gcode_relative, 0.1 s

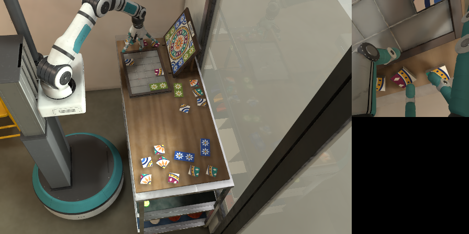R 481 479 77, -1 2 -100, -27 96 2, 64, tips 0 -40 147, 110 -36 132, 24 32 147, -23 32 147, -110 -36 132. Base. Camera 313 -1005 1539, 17 52 -83, 98 -18 9

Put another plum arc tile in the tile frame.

G91 G1 X9.0 Y13.8 Z-6.0 A-0.2 B-0.4 C1.7 S64.2
M100 (index) -1.1 0.5 1.8
M100 (little) 1.0 -0.5 0.8
